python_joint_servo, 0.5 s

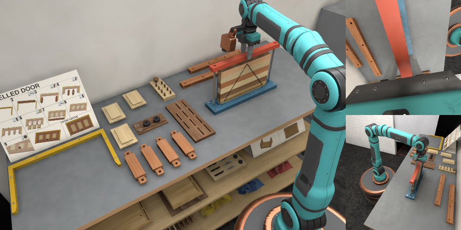R joints 7 1 89 0 90 -104, 666 -70 251, 0 0 -100, -99 -13 0, 31. Base. Camera -309 616 915, 72 -22 -66, -35 -93 -8
arm.servo_j([0.115, 0.021, 1.552, -0.001, 1.567, -1.818])
arm.gripper.move(0.031)
base.move(0.000, 0.000, 0.000)

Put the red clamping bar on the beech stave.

arm.servo_j([0.115, 0.019, 1.591, -0.001, 1.531, -1.819])
arm.gripper.move(0.022)
